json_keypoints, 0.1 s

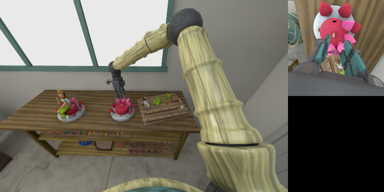R 830 -67 190, -3 -4 -100, 86 -51 0, 37. Base. Head -19 38. Camera 132 -28 703, 75 -25 -61, -32 -95 0
{"arm": {"points": [833.4, -63.2, 310.1, 805.9, -52.9, 190.3, 854.8, -82.1, 190.1]}, "base": [0.0, 0.0, 0.000], "head": [-0.329, 0.660]}

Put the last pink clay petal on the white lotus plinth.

{"arm": {"points": [843.7, -13.8, 292.9, 820.1, -8.1, 173.1, 862.7, -26.8, 172.8]}}
